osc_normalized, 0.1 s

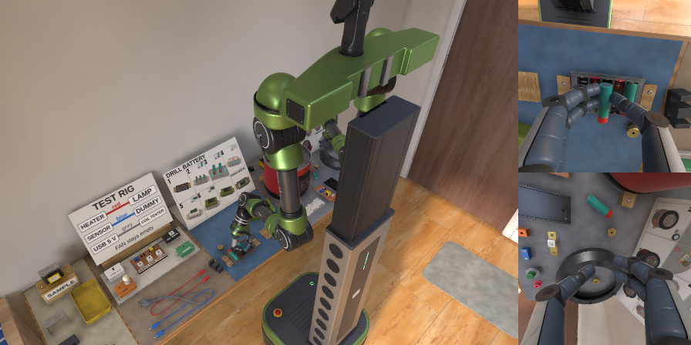R 394 -445 162, 24 -12 -96, 94 29 20, 25, tips 0 -22 145, 12 21 146, -12 20 146. L 269 243 54, -9 -3 -100, -1 100 -3, 11, tips 0 15 144, 12 -14 146, -12 -14 146. Base. Camera -552 834 1409, 57 -48 -67, -66 -75 -2

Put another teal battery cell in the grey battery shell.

[0.000, 0.000, 0.000, 0.000, 0.000, 0.000, 0.59, 0.000, 0.000, 0.000, 0.000, 0.000, 0.000, 0.000, 0.000, 0.000, -0.001, 0.006, -0.031, 0.004, -0.011, 0.000, 1.00, 0.000, 0.000, 0.000, 0.000, 0.000, 0.000, 0.000, 0.000, 0.000, 0.000, 0.000, 0.000]
